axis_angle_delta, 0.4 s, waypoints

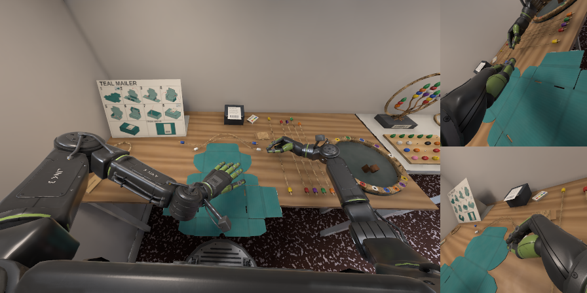R 531 -213 884, -16 89 -42, 99 16 -3, 0, tips 15 42 124, 23 51 125, 6 50 125, -10 41 60, -21 40 55. L 327 -8 893, 17 -12 -98, -79 58 -21, 30, tips 60 -102 75, 26 -139 102, 4 -154 102, -17 -140 102, -41 -121 87. Base. Head 2 50. Camera 100 1 1417, 64 2 -77, 4 -100 0

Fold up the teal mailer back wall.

right position: 0.1 0.0 0.0; gripper: 0.0; thumb: 0.0 0.4 -0.1; index: -0.1 -0.2 -0.1; middle: 0.0 -0.2 -0.1; ring: 0.0 0.0 0.0; little: 0.0 0.0 0.0
left position: 0.1 0.0 0.0; rotation: -0.07 1.00 0.02 0.1; gripper: 2.8; thumb: -0.8 -0.3 0.0; index: 0.0 -0.4 -0.5; middle: 0.0 0.0 -0.1; ring: 0.0 -0.5 -0.5; little: 0.1 -0.2 -0.2
base: -4.3 -0.3 0.6
